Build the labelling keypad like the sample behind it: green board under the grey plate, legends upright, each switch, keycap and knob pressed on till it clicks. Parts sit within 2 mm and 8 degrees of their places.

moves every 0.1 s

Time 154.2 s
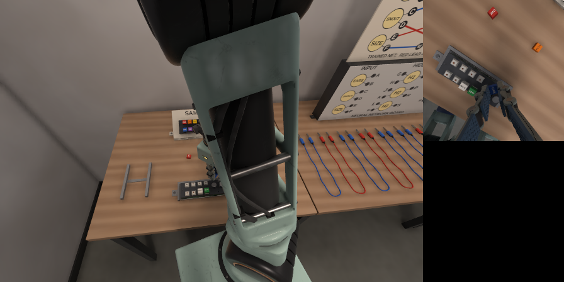C551 R499648333501600500549499587017e499505283

R449500474499459501500
R460502475499466501500
R469505478499473502500
R481508485499483502500
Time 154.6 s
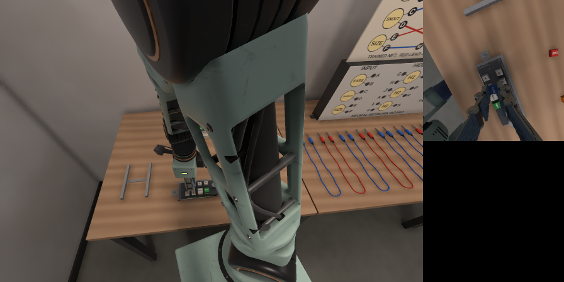C551 R480649323501600500498500600017e498504279

R490510491500491501500
R496509496500496500500
R499505499
hold
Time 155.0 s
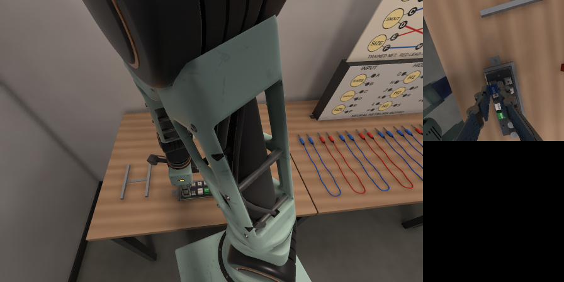C551 R477652320501600500489500599017e494506280

hold
hold
R499501500500500501500
R498502500
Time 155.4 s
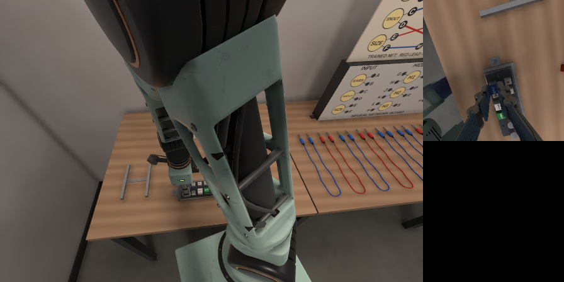C551 R477652320500600500489500599017e494506280

R498502500
R499502500
R500503500
R500504500
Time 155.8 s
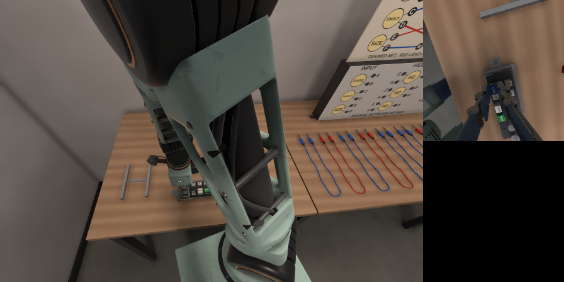C551 R476654320499600500489500599017e493506281

R500505500
R500506500
R500507500
R500508500e490504503
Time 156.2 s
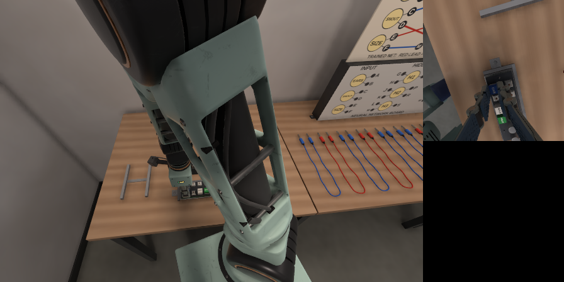C551 R476655321499600500489500599017e492507283

R500508500e490505503
Re493504504
R500506500
R500503500500500500510
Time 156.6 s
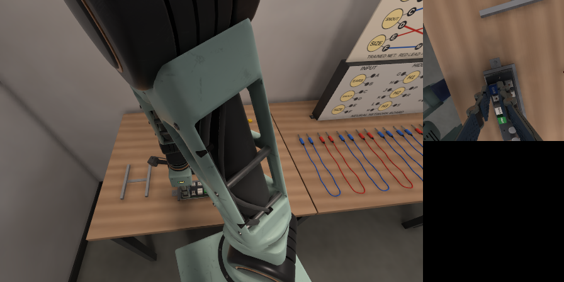C551 R476655321499600500489500599017e491507282

R500502500500500500505
hold
R500499500
hold
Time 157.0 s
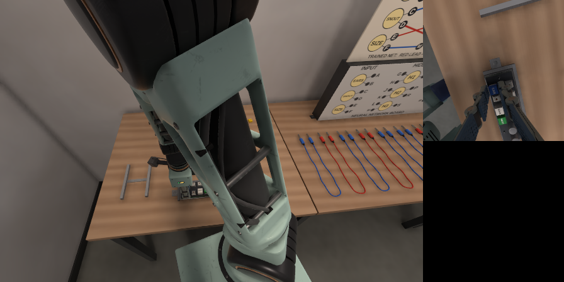C551 R476655320500600500489500599022e491507282

hold
hold
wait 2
R501496500
R502490501500501500500
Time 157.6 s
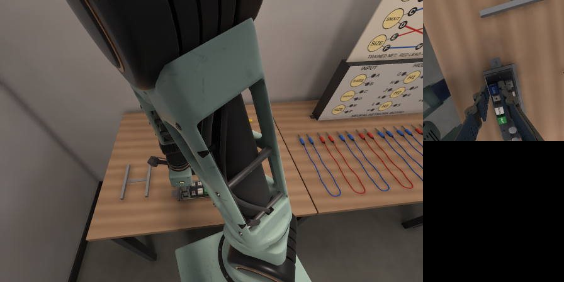C551 R477654320499600500489500599022e492507281

R508485507500504500500
R516483515500507500516
R530488526500513500500
R542495536500518499500
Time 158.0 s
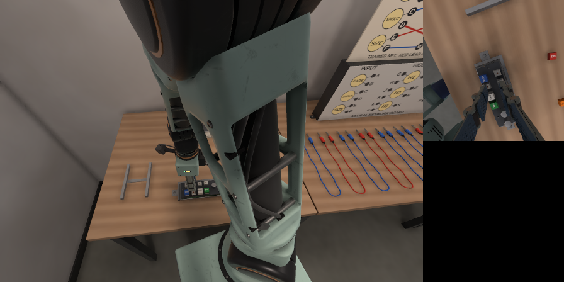C551 R484648327499600500501500600031e499504280

R549500543500521499500
R552501545500523500500
R553500546500523500500e492512534
R553500546500523499500
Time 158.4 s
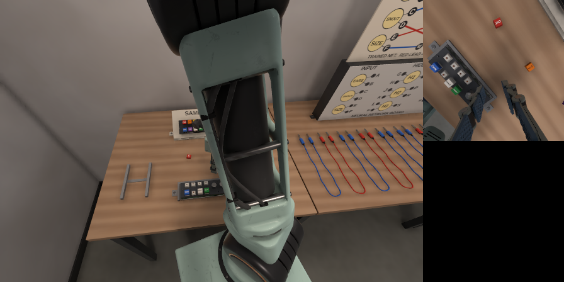C551 R507648346498600500534501594038e498508293

R553501546501523499500
R554501546501523499500
R551503545501522499500
R547506542501521499500e503526542
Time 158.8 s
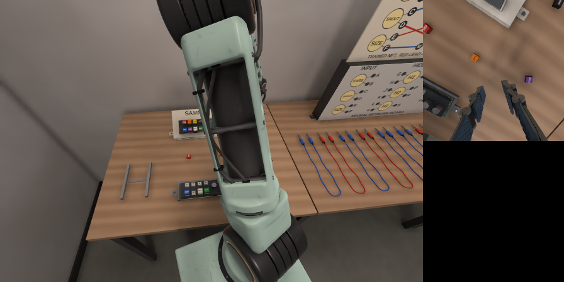C551 R531648365499600500564501577038e499516312

R539512534501517499500
R529517525501512499500
R518517516501508499500
R509515508501504500500
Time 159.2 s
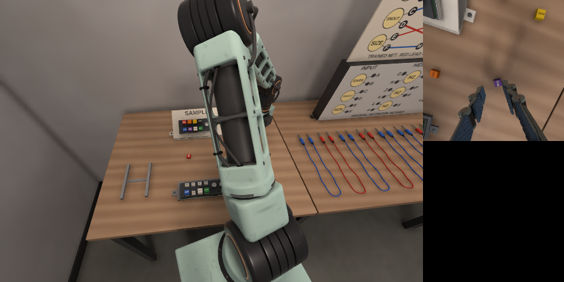C551 R545654377499600499578501562038e502526326

R503509503
R500504501
hold
R500501500500500499500
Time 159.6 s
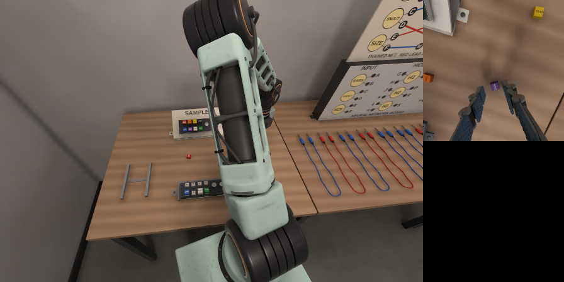C551 R546657378499600500579500561038e503528328

R500500500
hold
hold
hold
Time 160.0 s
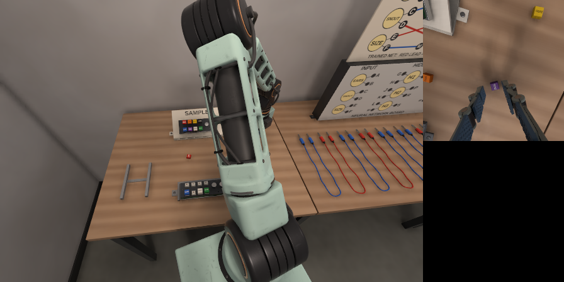C551 R546657378500600500579500561038e503528328

R501503500
R501505501
R501507501500501500500
R501509501
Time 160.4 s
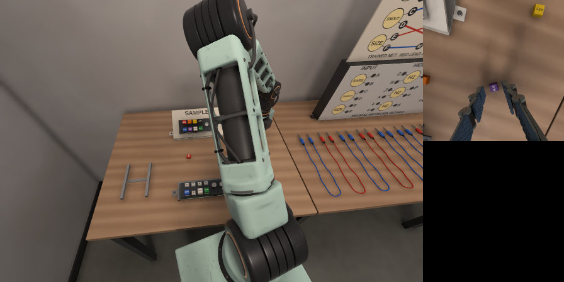C551 R546660378500600500580500561038e503529329

R501508500
R500505500500500500471
R500503500
hold
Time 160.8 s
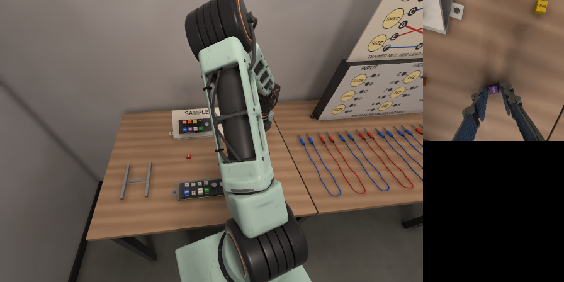C551 R546662378500600500580500561022e504531331

hold
R500500500
hold
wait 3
R500497500
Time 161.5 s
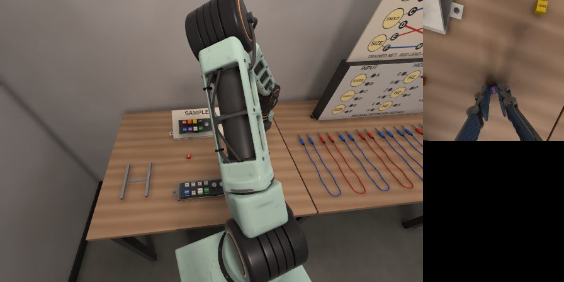C551 R546662378500600500580500561017e504531331

R498491498500502500500
R491480492500508500500
R483471484500516500500e481481474
R471471473500528500500e471479464
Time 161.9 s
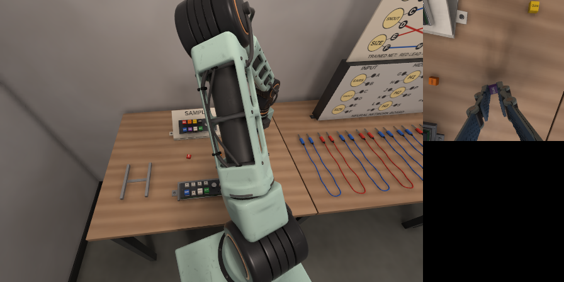C551 R542654374500600501587500550017e499525324

R461476464499538500500e466480456
R455486457498544500500e464485454
R452494455498547500500e463490454
R451499455499548500500e463495453
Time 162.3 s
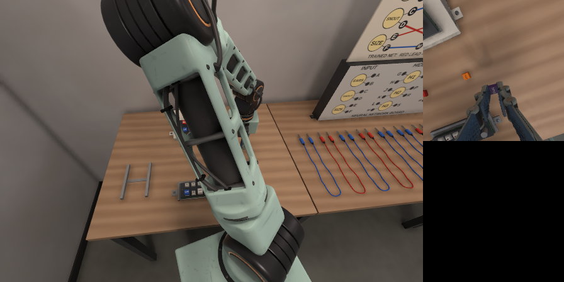C551 R523646357501600501599499488017e484518304

R452501454499548500500e463500450
R453501455499547500500e464505447
R453501455499546500500e464510443
R454501457499545499500e466515439
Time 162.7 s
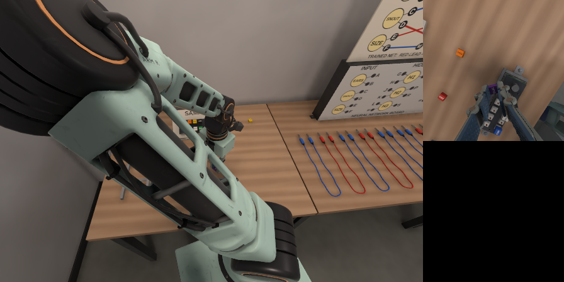C551 R502647338502600501567499425017e467519279

R458502460499542499500e472519440
R465505467499535500500e479520452
R473509475500527501500e485517466
R484512485500517501500
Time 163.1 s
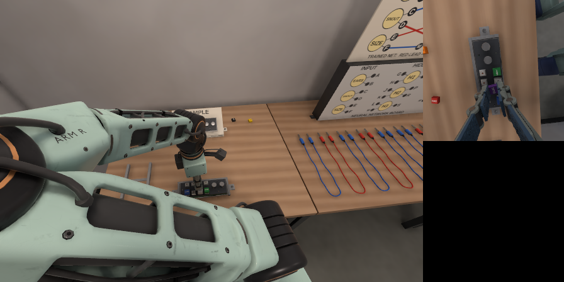C551 R486648323503600500519499402017e457528257

R491513491499510501500
R496509496
R499504500500501500500
hold
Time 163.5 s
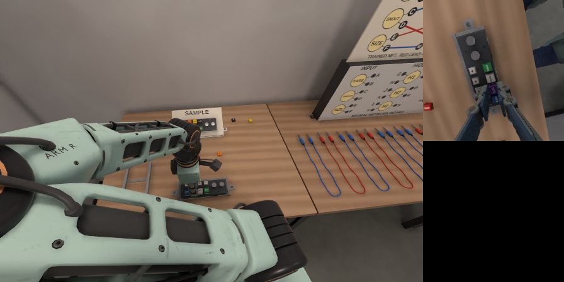C551 R483653321502600499510499401017e455530256

R500501500
hold
R500500500
hold
R499500500
R499501500
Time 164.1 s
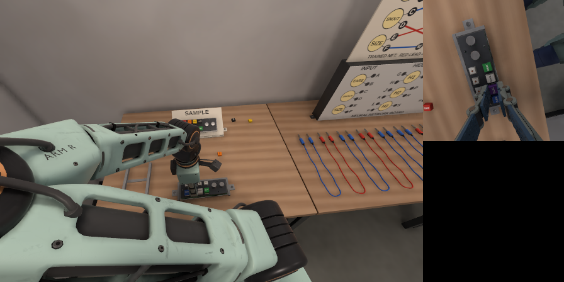C551 R483653321502600499510499401017e455530256

R499503500
R500505500
R500506500
R500506500
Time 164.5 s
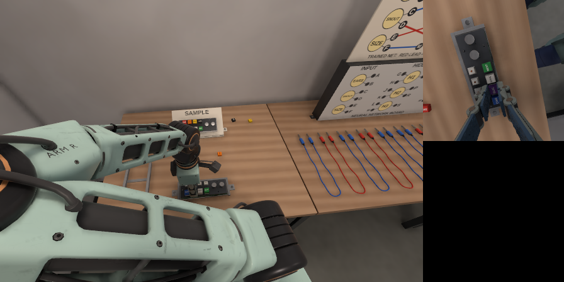C551 R483655321502600499510499401017e454531258

R500506500
R500508500
R500508500
R500508500500500500500
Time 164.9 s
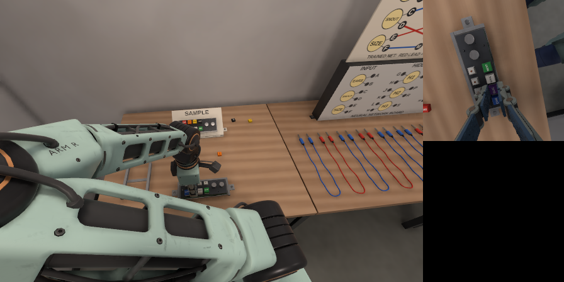C551 R483655321502600499510499401017e454531259

R500506500
R500503500500500500510
R500502500500500500505
R500501500
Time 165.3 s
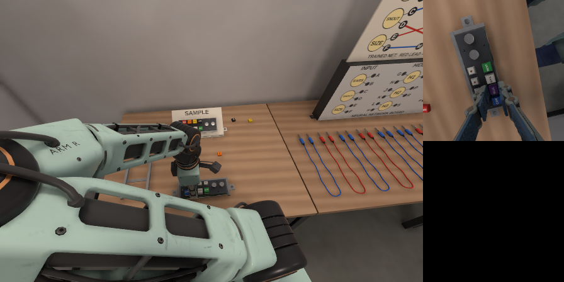C551 R483655321501600499510499401022e454531258

hold
hold
hold
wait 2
R500496500
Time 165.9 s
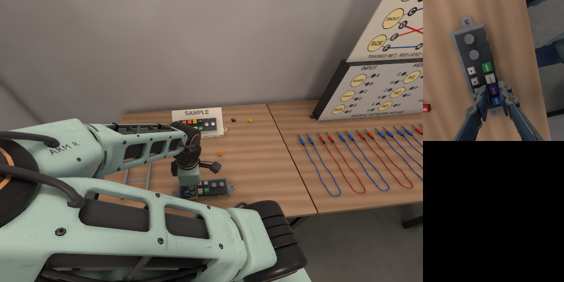C551 R483655321502600499510499401022e454531258

R501490502500499500500
R504480511500495500500
R509472522500489500516e509490508
R517475538500481500500
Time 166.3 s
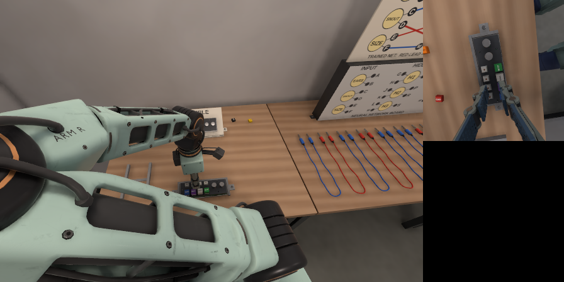C551 R486645328501600500523500403029e457527259

R523484553499473500500
R527493563499469500500
R529497566500468500500e514500568
R530499567501467500500e516506564
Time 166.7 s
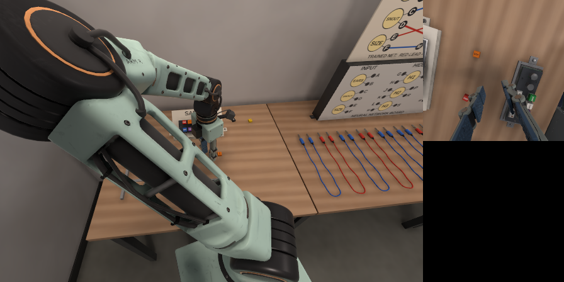C551 R499642355502600499564498423038e464524286

R530500568501466500500e519509562
R529500568501466501500e522512559
R528500567502467501500e525515554
R530500568502467501500e528519552
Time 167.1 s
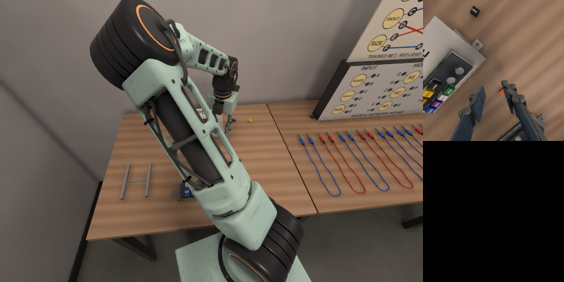C551 R512642385501600499594499465038e474530313

R529500567501467501500
R528502565501467500500
R526505562502469501500
R522512553502474501500
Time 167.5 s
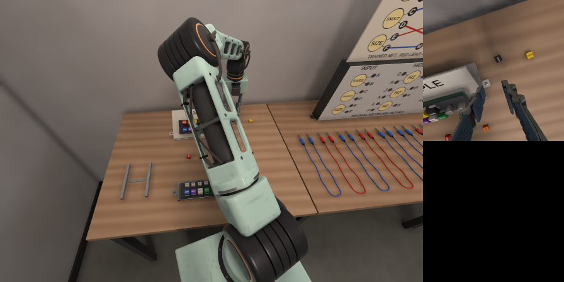C551 R525643412500600499599500512038e490541335

R517520541502480501500
R510525526501487500500e514528521
R505525514501493500500
R500522507
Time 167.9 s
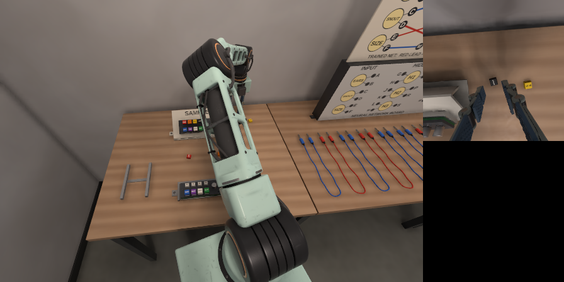C551 R530654422500600499596500530038e498554345

R499516502
R499509500
R499504500501500500500
hold
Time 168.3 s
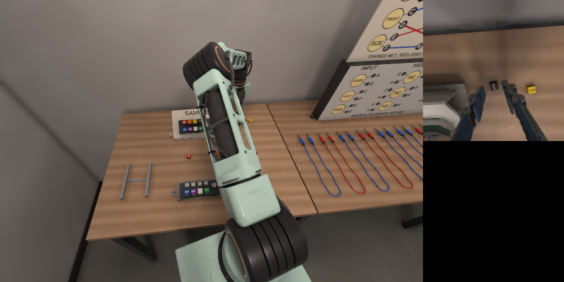C551 R529657422500600500596500530038e498556346

hold
hold
R501503500
R501506500
R501508500
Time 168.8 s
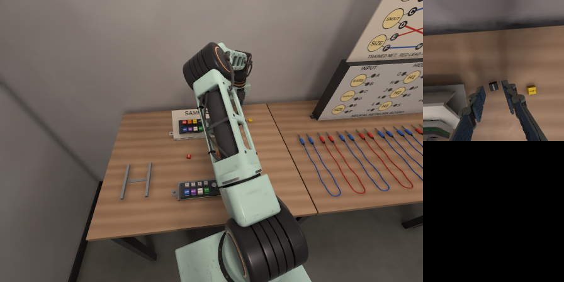C551 R529658422500600500596500530038e498556346

R500508500
R500508500
R500506500500500500471
R500503500
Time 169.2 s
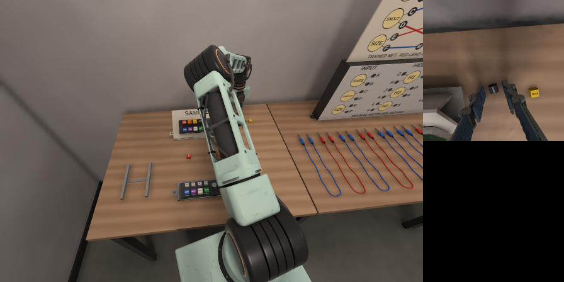C551 R530662422500600500596500530038e499558347

R500502500
hold
hold
hold
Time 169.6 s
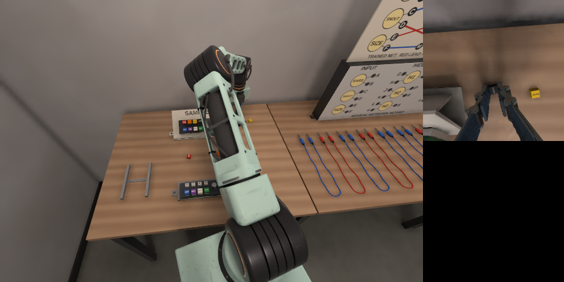C551 R530662422500600500596500530017e499558347

hold
R500496499
R499490496500502500500
R495478486500508500500
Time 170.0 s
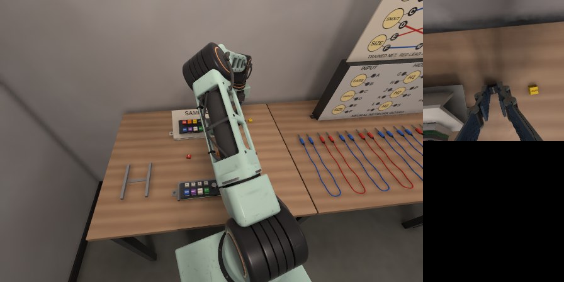C551 R529659421500600500596500527017e498556346

R489469473500515500500e479470478
R483468456499524500500e469463466
R478475442499531500500e465461458
R475486433498536500500e464465453
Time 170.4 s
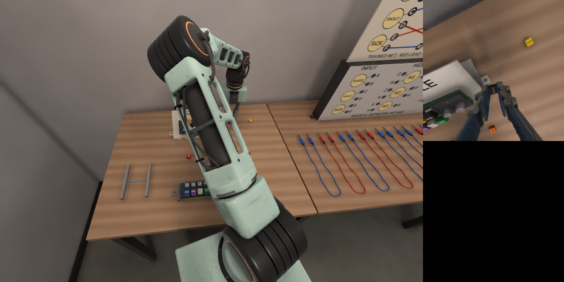C551 R521647400500600502599501488017e486540332

R474496431498538500500e467473453
R474501430498538500500e469478451
R474501429498538500500e472481449
R475500430498538500500e475484447
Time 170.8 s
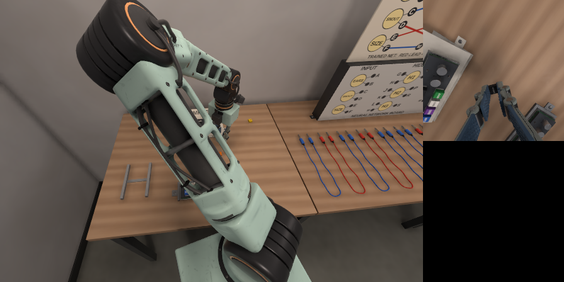C551 R509646370500600502576501435017e472528309

R475500432498538500500e478488445
R475501432498538500500e480491442
R477502436498535500500e482496442
R480505445498530500500
